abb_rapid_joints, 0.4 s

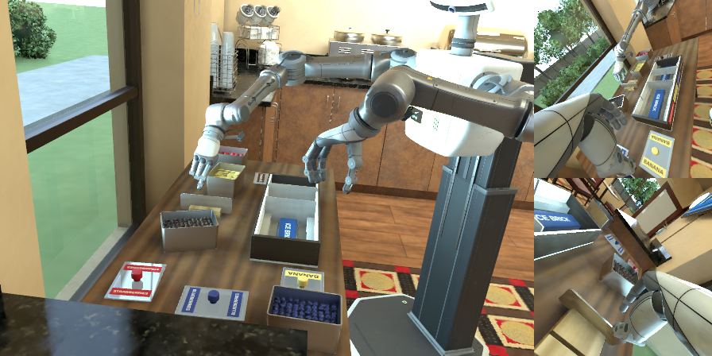R joints 77 43 -90 73 109 -26 -42, 797 -128 101, 26 1 -97, 31 94 9, 11, tips 15 32 134, 17 70 135, 7 47 80, -11 44 71. L joints 46 86 -34 113 109 -64 -23, 577 363 302, 0 0 -100, -50 86 0, 57, tips 13 -14 134, 25 -87 136, 7 -87 135, -11 -88 131. Torso joints 721. Base. Camera 971 1208 660, -26 -89 -37, -97 25 7
T_ROB_R: MoveAbsJ [77.3,42.6,-90.2,73.2,109.2,-25.6,-42.4], vmax, fine, tool0;
T_ROB_R: g_MoveTo 10.6;
T_ROB_R: Set_thumb [15.5,31.7,134.2];
T_ROB_R: Set_index [16.7,70.1,135.1];
T_ROB_R: Set_middle [7.2,46.9,80.2];
T_ROB_R: Set_ring [-10.7,43.6,71.2];
T_ROB_L: MoveAbsJ [46.3,85.6,-33.7,113.1,109.4,-63.9,-23.0], vmax, fine, tool0;
T_ROB_L: g_MoveTo 56.9;
T_ROB_L: Set_thumb [12.6,-14.1,133.7];
T_ROB_L: Set_index [24.9,-87.2,135.6];
T_ROB_L: Set_middle [6.7,-87.2,135.4];
T_ROB_L: Set_ring [-10.9,-88.4,131.3];
Set_torso [721.3];
Set_base [0.0,0.0,0.0];

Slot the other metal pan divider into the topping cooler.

T_ROB_R: MoveAbsJ [75.7,41.9,-94.0,75.2,106.3,-20.2,-39.5], vmax, fine, tool0;
T_ROB_R: g_MoveTo 5.7;
T_ROB_R: Set_thumb [16.5,36.7,134.2];
T_ROB_R: Set_index [16.7,67.1,135.1];
T_ROB_R: Set_middle [7.1,47.1,79.7];
T_ROB_R: Set_ring [-10.7,43.7,71.1];
T_ROB_L: MoveAbsJ [46.2,85.5,-33.8,113.1,109.3,-63.8,-23.0], vmax, fine, tool0;
T_ROB_L: g_MoveTo 56.7;
T_ROB_L: Set_thumb [12.2,-14.4,133.7];
T_ROB_L: Set_index [24.9,-86.8,135.6];
T_ROB_L: Set_middle [6.7,-87.0,135.4];
T_ROB_L: Set_ring [-10.9,-88.3,131.3];
Set_torso [722.6];
Set_base [0.0,0.1,0.0];
